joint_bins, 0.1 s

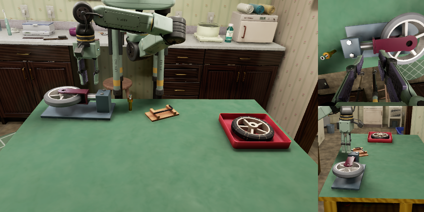R joints -31 115 73 104 61 98 -67, 621 -203 138, 0 0 -100, -20 -98 0, 35. Torso joints 592. Base. Camera 1481 -32 486, -87 11 -48, 10 99 4

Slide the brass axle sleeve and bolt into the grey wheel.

116 126 125 133 128 129 130 75 128 128 128 128
